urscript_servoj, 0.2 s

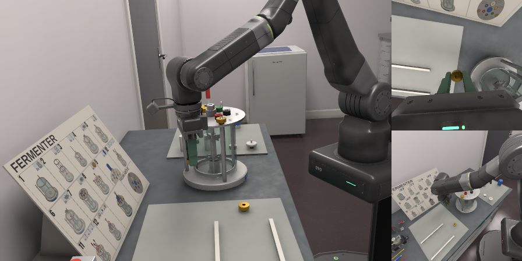R joints 0 42 72 0 65 16, 623 -67 140, 1 0 -100, -28 -96 -1, 27. Torso joints 447. Base. Camera 985 719 512, -41 -85 -32, -89 46 -8
servoj([0.0041, 0.7403, 1.2560, 0.0039, 1.1377, 0.2747])
rq_move(193)
set_torso([0.447])
set_base([0.000, 0.000, 0.0000])

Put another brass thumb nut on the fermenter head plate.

servoj([0.0455, 0.7100, 1.2043, 0.0050, 1.2215, 0.0676])
rq_move(206)
set_base([0.000, 0.000, 0.0001])
